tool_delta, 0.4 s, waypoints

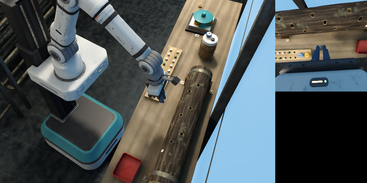R 110 989 633, 26 96 -9, -37 1 -93, 11. Base. Camera 1161, 0 83 56, 100 0 0

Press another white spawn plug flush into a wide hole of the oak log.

R567647494500517499489 B500500500
